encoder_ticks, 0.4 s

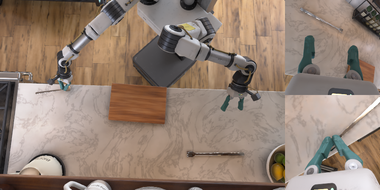R joints -10 69 -24 48 -124 -38 -53, 728 -127 34, 55 25 -80, 41 -91 0, 0. L joints -17 52 -117 136 -81 -78 -76, 231 520 246, 61 51 -61, 76 -60 26, 72. Torso joints 687. Camera 601 336 1243, -12 -12 -99, -73 68 1
1930,2839,1780,2594,638,1613,1442,0,1850,2638,715,3595,1131,1159,1184,72,687

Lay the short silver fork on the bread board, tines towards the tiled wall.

1932,2845,1789,2604,647,1628,1425,0,1850,2638,716,3596,1131,1159,1183,72,687
